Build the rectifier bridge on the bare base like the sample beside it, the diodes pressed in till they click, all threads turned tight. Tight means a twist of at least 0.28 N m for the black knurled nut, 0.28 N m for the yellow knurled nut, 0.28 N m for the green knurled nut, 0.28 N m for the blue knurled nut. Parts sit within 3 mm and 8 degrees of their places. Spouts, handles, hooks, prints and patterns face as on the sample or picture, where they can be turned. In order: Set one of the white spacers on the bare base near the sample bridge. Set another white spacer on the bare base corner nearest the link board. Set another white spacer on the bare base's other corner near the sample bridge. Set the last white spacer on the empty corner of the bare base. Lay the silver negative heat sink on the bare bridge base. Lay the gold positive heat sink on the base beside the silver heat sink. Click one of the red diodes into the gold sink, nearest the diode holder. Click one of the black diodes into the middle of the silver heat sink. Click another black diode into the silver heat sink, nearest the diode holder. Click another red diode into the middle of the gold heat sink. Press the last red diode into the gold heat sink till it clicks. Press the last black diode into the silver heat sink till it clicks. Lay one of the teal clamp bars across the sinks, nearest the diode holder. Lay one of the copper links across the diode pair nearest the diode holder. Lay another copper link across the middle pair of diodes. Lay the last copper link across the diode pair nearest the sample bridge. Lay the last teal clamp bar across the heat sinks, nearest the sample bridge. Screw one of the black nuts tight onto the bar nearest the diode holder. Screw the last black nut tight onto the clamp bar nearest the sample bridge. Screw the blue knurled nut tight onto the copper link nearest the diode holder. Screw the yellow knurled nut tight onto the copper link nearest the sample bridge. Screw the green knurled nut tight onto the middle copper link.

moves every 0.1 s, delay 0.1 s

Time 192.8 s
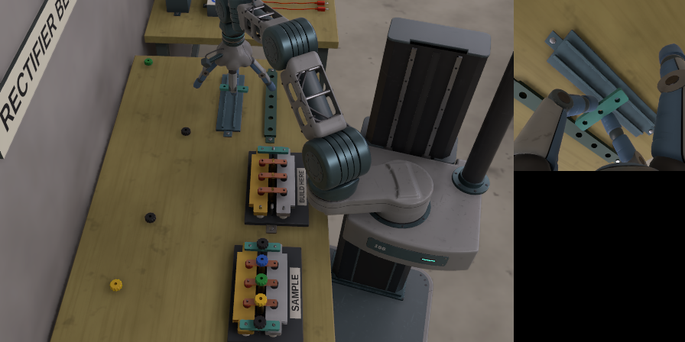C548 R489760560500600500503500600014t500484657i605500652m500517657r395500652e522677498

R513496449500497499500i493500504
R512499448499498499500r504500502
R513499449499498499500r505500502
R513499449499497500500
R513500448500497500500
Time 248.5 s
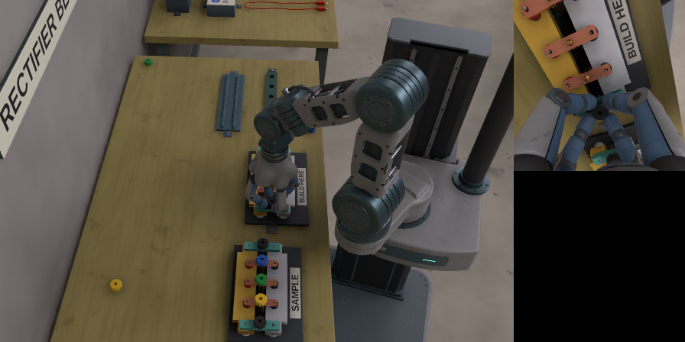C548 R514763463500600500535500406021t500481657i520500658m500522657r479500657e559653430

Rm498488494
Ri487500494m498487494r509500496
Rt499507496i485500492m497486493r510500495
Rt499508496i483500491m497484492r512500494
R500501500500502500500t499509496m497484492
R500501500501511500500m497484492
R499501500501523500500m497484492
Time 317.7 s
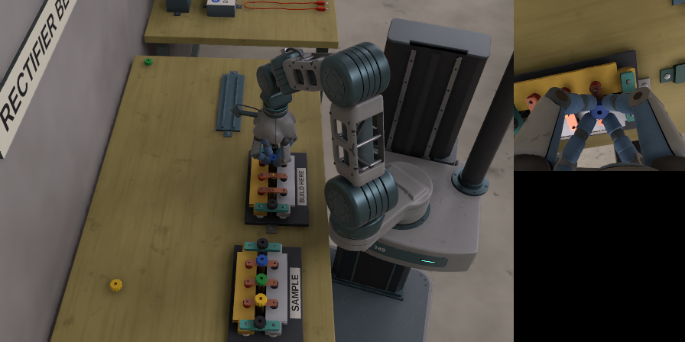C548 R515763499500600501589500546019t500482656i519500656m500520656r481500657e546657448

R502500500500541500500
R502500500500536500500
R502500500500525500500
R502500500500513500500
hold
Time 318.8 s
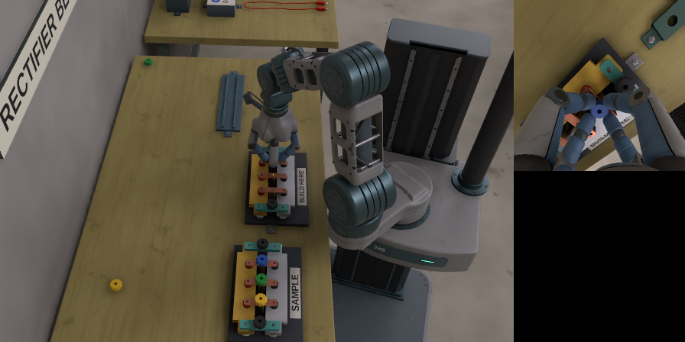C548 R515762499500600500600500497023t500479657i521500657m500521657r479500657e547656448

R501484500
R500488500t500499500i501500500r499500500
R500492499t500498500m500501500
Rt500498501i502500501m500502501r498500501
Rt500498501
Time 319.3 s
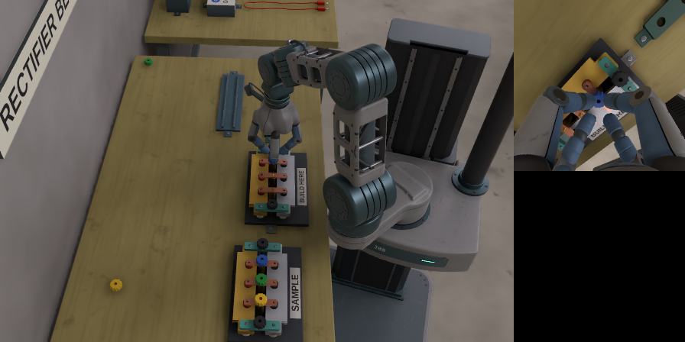C548 R515756499500600500600500496024t500478657i521500657m500521657r478500657e548655445

hold
Ri501500500
R499500500500499500500t500494500i506500500m500506500r494500500
R494500495500495500500t500487500i514500500m500513500r487500500
R488501489500490500500
R479503479500481500500i508500500
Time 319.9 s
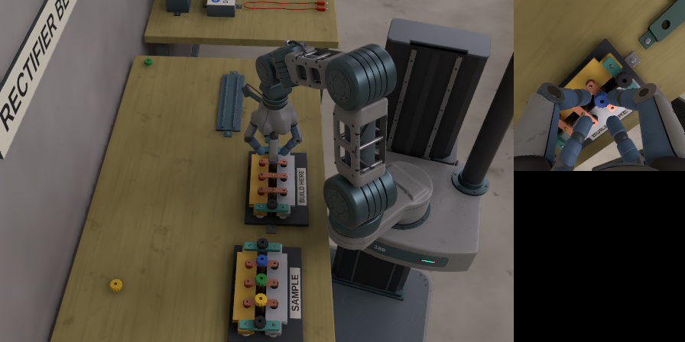C548 R513756496500600500600500504047t500467658i533500658m500532657r468500658e548655444

R470504472500472500500m500504500
R464505466500468500500
R461505463500467500500
R460505462500468500500
R460505461499468500500
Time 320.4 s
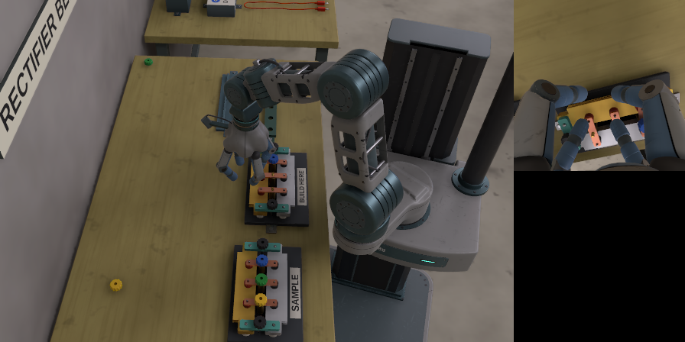C548 R494759478501600501582499557053t500464658i536500658m500536658r464500658e543657441

R460505462499467501500
R460505463500467501500e481510492
R461505462500468501500e479512491
R461505461499468500500
R460505463499468500500
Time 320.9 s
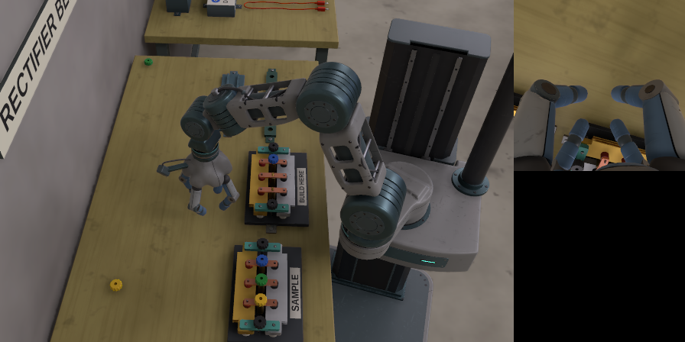C548 R472761457501600500534499594053t500464658i536500658m500536658r464500658e532662437

R460505463500468501500
R461505462500467501500
R461505462500467501500
R460505463499468501500
R460505463499468501500
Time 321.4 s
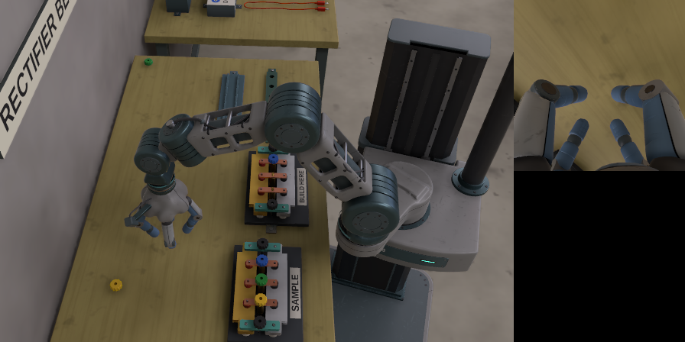C548 R450764437501600501473499596053t500464658i536500658m500536658r464500658e516670431

R460506463499468501500
R460507463500468501500
R463509465500468501500
R467511468499470500500
R475510477499477500500
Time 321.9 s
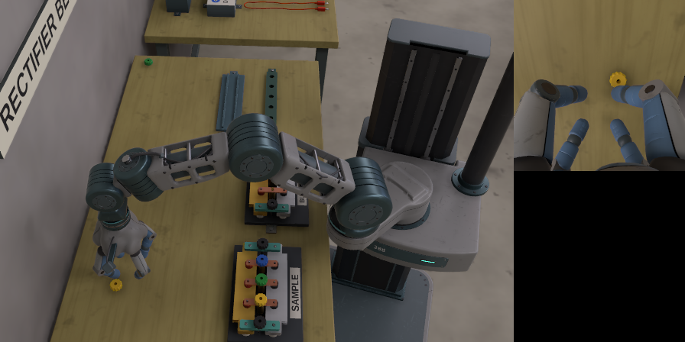C548 R430769417501600501423500564053t500464658i536500658m500536658r464500658e499685426

R484508486500485501500
R493504494500493501500
R498501498
R499500501
hold
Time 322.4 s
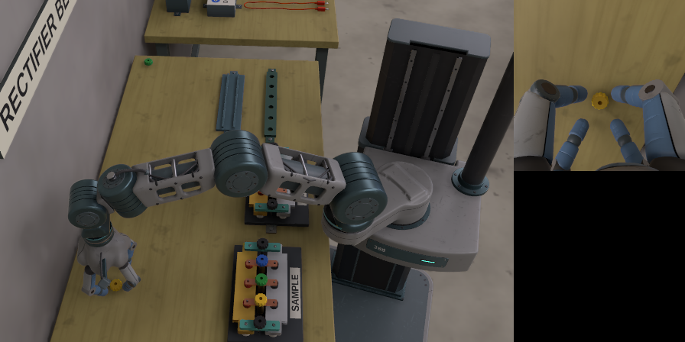C548 R426771413500600501415500553053t500464658i536500658m500536658r464500658e495691425

R500501500t500505500i495500500m500495500r506500500
R499507499499500501500
R499513498t500505500i495500500m500495500r506500500
R500513498t500505500i495500500m500495500r506500500
R500509499t500505500i495500500m500495500r506500500
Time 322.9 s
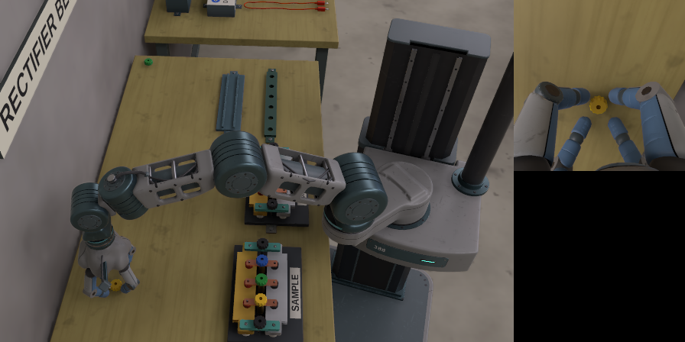C548 R425775413500600500415500553041t500471658i530500658m500530658r471500658e495692425

Rt500505500i495500500m500495500r506500500
Rt500505500i495500500m500495500r506500500
Rt500505500i495500500m500495500r506500500
Rt500505500i495500500m500495500r506500500
Rt500505500i495500500m500495500r506500500
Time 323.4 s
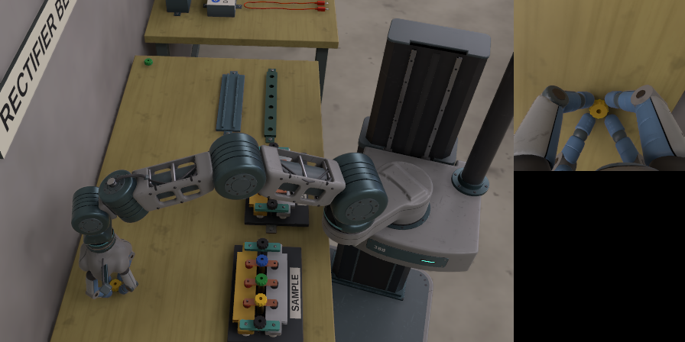C548 R426776413499600500415500553026t500478658i523500658m500523658r479500658e495692425

Rt500500499i494500500m500495500r501500500
Rt500499499i499500499m500495500r500500499
Rt500506498i494500497m500495497r508500496
Rt500510497i489500495m500491495r515500494
Ri488500495m500490495r515500494
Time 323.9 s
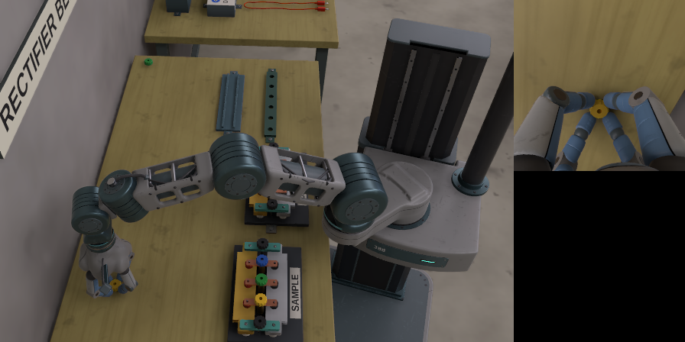C548 R425776413499600500415500553022t500480658i521500658m500520657r481500658e495692425

R501496500i488500494m500490495r513500494
R501490501
R505483504500496500500
R512478508500490500500
R522472515500482500500
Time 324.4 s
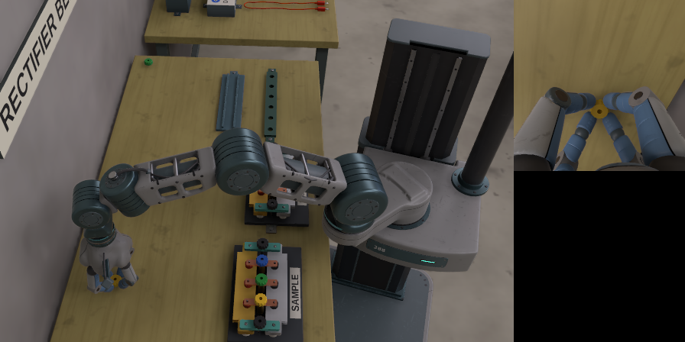C548 R428770415499600500412499547021t500480658i521500657m500520657r481500658e498687426

R530469521500475500500t500509496m500489495r514500493
R536472525500472500500i486500493m500488494r516500492
R539478526500471499500t500511495i485499493m500486493r517499491
R540485527501470499500i484499493r518499491
R540492528501470499500
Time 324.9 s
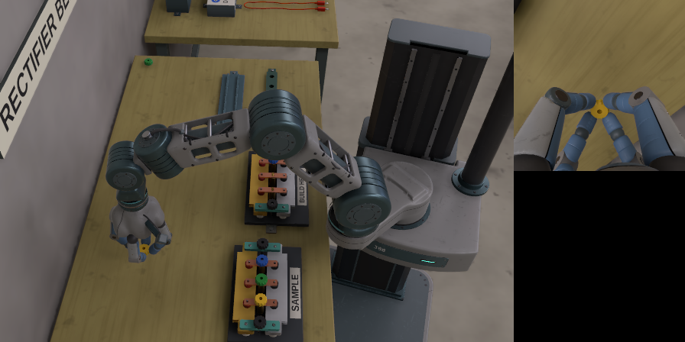C548 R447757428499600499400499498021t500480658i521500657m500520657r481500658e516668431

R540497528500471499500i484499492r517499491
R540499527500471499500i484499492r517499491
R540500528501470499500
R540500527501470499500
R540500527501471499500
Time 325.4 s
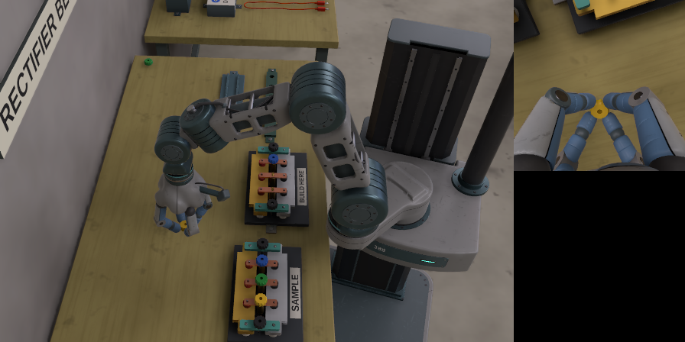C548 R468756442499600499416499445021t500480658i521500658m500520657r481500658e533658436

R540500528501471499500
R539500528501471499500e527493501
R539500528500471499500
R539500527500470499500
R539500528501470499500
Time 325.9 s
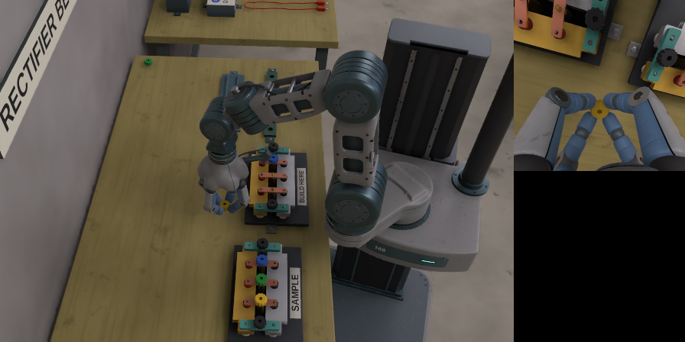C548 R490756457500600499457499410021t500480658i521500658m500520657r481500658e548654437

R540500527501471499500
R539501527501471499500e519500492
R537504526500471499500e510501489
R533506523500472499500e504500490
R525507517501479499500e500500494
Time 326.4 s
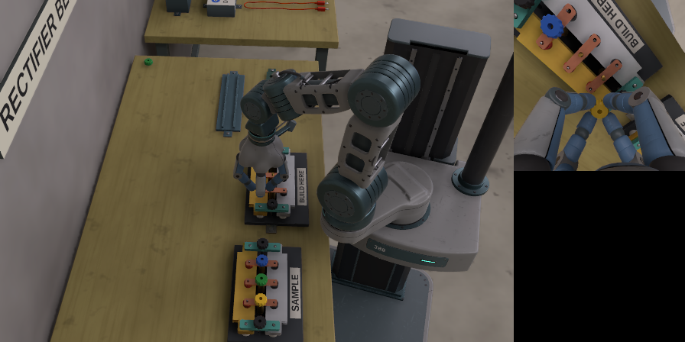C548 R510758471500600499510499400021t500480658i521500658m500520657r481500658e557654433

R516506512501487499500e498499498
R507504505501493499500i484499492r517499491
R502501502t500509496i486499494m500488495r515499493
Rt500508497i489499495m500491496r513499494
Ri489499495r513499494
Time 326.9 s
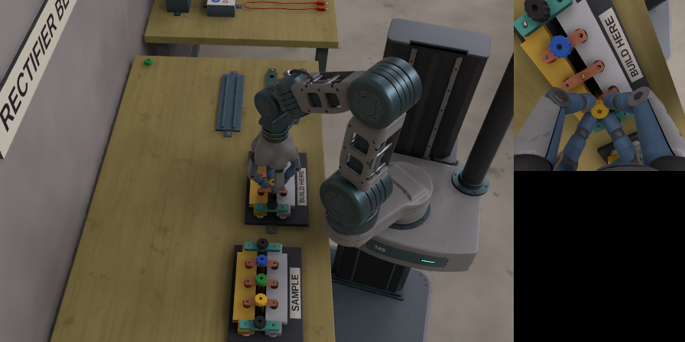C548 R514759474501600500523500403021t500480658i521500658m500520657r481500658e557654433

Ri488499495r513499494
R499502500t500508496i488499495r513499494
R498504500i488499495r513499494
R499505499i488498495r513498494
R500504499i488498495r513498494
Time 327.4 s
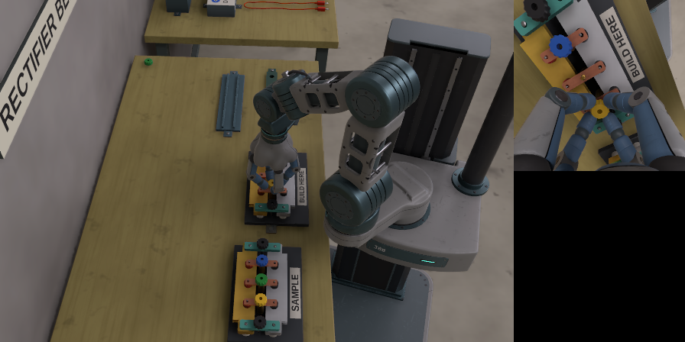C548 R514761474501600500522500403021t500480658i521500658m500520657r481500658e556654434

R500503500i488498495r513498494
R500503500i488498495r513498494
R500504500i488498495r513498494
R500503500i488498495r513498494
R500502500i488498494r513498494
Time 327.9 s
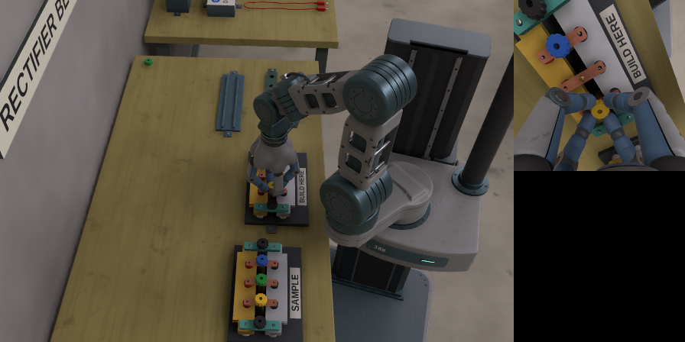C548 R514762474501600500522500403021t500480657i521500658m500520657r481500658e555654434

Rt500509496i486498493m500488494r514498493
Rt500510496i485498493m500487494r516498493
Rt500511495i484498492m500485493r517498491
R500502500500502500500i484498492r517498491
R500502500500511500500i484498492r517498491
R500502500500523500500i484498492r517498492
R500502500500538500500i484498492r517498492
R500502500500551500500i484498492r517498492
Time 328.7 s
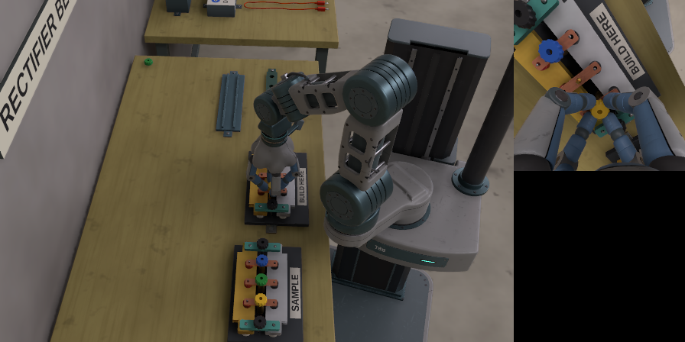C548 R514762474501600500499500400021t500480657i521500658m500520657r481500658e555654434

R500502500500557500500i484498492r517498491
R500502500501557500500i484498492r517498491
R500502499501557500500i484498492r517498491
R500501499500558500500i484498492r517498492
R499501499500558500500i484498492r517498491
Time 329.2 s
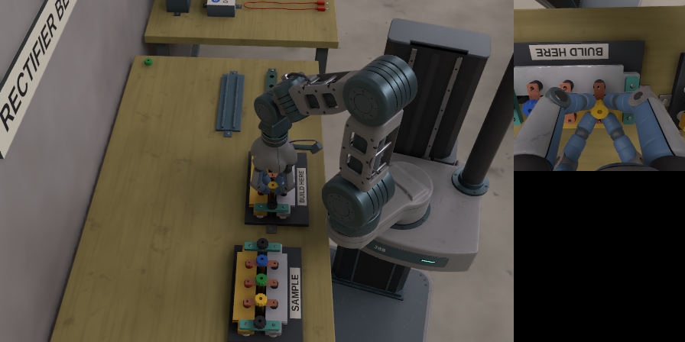C548 R514762475501600501413501450021t500480657i520500657m500520657r481500658e555654434

R499502499500557500500i484498492r517498491
R499502499500557500500i484498492r517498491
R499501499500557500500i484498492r517498491
R499501499500557500500i484498492m499486493r517498491
R499501499500557500500i485498493m499486493r517498492
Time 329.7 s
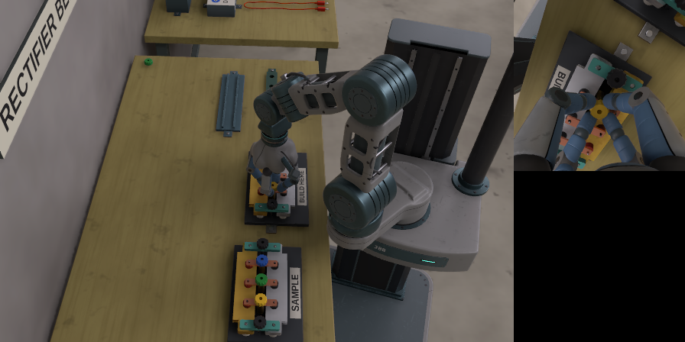C548 R514762475501600500414501551020t500480657i520500657m500520657r481500658e554654434

R499501499500557500500i485498493m499486493r518498492
R499501499501557500500i485498493m499486493r518498492
R499501499501557500500i485498493m499486493r518498491
R499501500500558501500i485498493m499486493r518498491
R499501500500558501500i485498493m499486493r518498491
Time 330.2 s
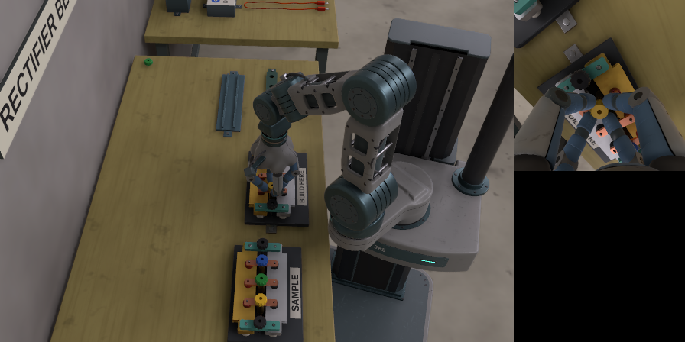C548 R514762474502600500502500600021t500480657i520500657m500520657r481500658e554654434

R498501500501557500500i485498493m499486493r518498491
R498501500501557500500i485498493m499486493r518498491
R499501500501557500500i485498493m499486493r518498491
R499501500501557501500i485498493m499485493r518498491
R499501500501558501500t500510495i485498493m499486493r518498491
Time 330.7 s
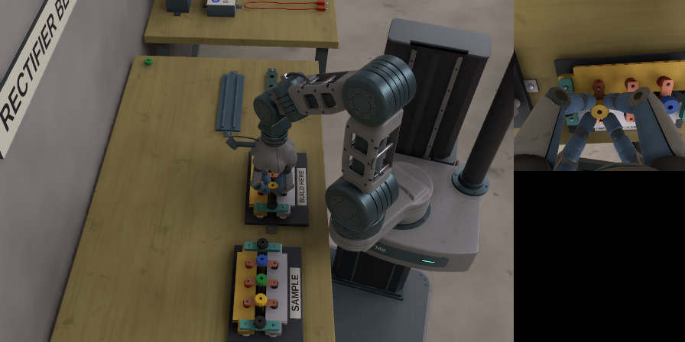C548 R514763474502600500588499547021t500480657i520500657m500520657r481500658e554654434

R499501500500558500500i485498493m499485493r518498491
R499501500500555500500i484498493m499485493r518498491
R499501500501545500500i484498492m499485492r518498491
R499501500501532500500i484498492m499485492r518498491
R499501500500517500500i484498492m499485493r518498491
